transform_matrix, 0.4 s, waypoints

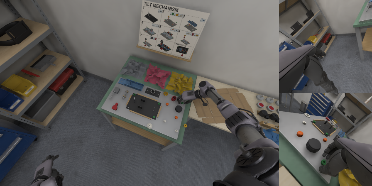R 351 -560 795, 5 5 -100, 71 70 7, 30, tips 15 24 125, 22 69 125, 5 69 125, -11 40 66, -27 37 59. L 456 339 889, 0 0 -100, -100 0 0, 96, tips 15 12 123, 26 -105 124, 5 -106 125, -16 -106 122, -40 -102 103. Base. Head -36 60. Camera 214 -39 1668, 41 -29 -87, -58 -81 0
right matrix: -0.705 0.707 0.051 0.351 0.709 0.703 0.049 -0.560 -0.001 0.071 -0.998 0.795; gripper: 0.030; thumb: 0.015 0.024 0.125; index: 0.022 0.069 0.125; middle: 0.005 0.069 0.125; ring: -0.011 0.040 0.066; little: -0.027 0.037 0.059
left matrix: 0.000 -1.000 0.000 0.456 -1.000 0.000 0.001 0.339 -0.001 0.000 -1.000 0.889; gripper: 0.096; thumb: 0.015 0.012 0.123; index: 0.026 -0.105 0.124; middle: 0.005 -0.106 0.125; ring: -0.016 -0.106 0.122; little: -0.040 -0.102 0.103
base: 0.000 0.000 0.000
head: -0.620 1.049

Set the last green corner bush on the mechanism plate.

right matrix: -0.705 0.708 0.050 0.350 0.709 0.703 0.048 -0.559 -0.002 0.069 -0.998 0.793; gripper: 0.025; thumb: 0.015 0.029 0.125; index: 0.022 0.065 0.125; middle: 0.005 0.066 0.125; little: -0.027 0.037 0.060
left matrix: 0.000 -1.000 0.000 0.456 -1.000 0.000 0.000 0.339 0.000 0.000 -1.000 0.889
head: -0.618 1.049
